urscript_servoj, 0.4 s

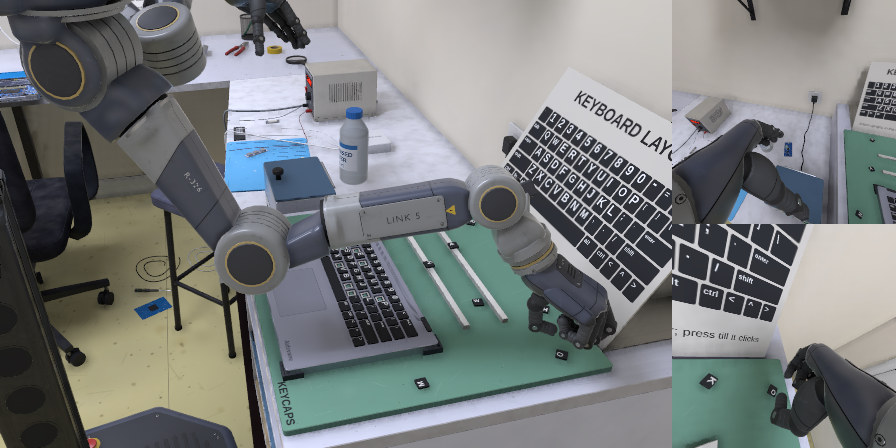R joints 38 43 -13 59 -5 -65 23, 584 -533 40, 2 -1 -100, 67 -74 2, 12, tips 17 28 107, 18 66 108, 6 44 75, -10 40 66, -21 39 60. L joints -62 84 70 127 -54 -95 -20, 452 136 283, 16 -48 -86, -91 -41 6, 96, tips 15 12 123, 21 -106 124, 4 -106 125, -13 -107 122, -28 -104 102. Torso joints 662. Base. Camera 46 -962 607, 36 77 -53, 90 -43 0
servoj([0.6573, 0.7455, -0.2242, 1.0357, -0.0874, -1.1382, 0.4100]) # right
rq_move(223) # right
set_thumb([0.017, 0.028, 0.107]) # right
set_index([0.018, 0.066, 0.108]) # right
set_middle([0.006, 0.044, 0.075]) # right
set_ring([-0.010, 0.040, 0.066]) # right
set_little([-0.021, 0.039, 0.060]) # right
servoj([-1.0866, 1.4629, 1.2294, 2.2125, -0.9499, -1.6524, -0.3502]) # left
rq_move(0) # left
set_thumb([0.015, 0.012, 0.123]) # left
set_index([0.021, -0.106, 0.124]) # left
set_middle([0.004, -0.106, 0.125]) # left
set_ring([-0.013, -0.107, 0.122]) # left
set_little([-0.028, -0.104, 0.102]) # left
set_torso([0.662])
set_base([0.000, 0.000, 0.0000])

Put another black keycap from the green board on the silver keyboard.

servoj([0.6509, 0.7693, -0.2230, 0.9880, -0.0911, -1.1400, 0.4166]) # right
set_index([0.017, 0.066, 0.108]) # right
set_middle([0.006, 0.043, 0.075]) # right
set_base([0.000, 0.000, 0.0001])
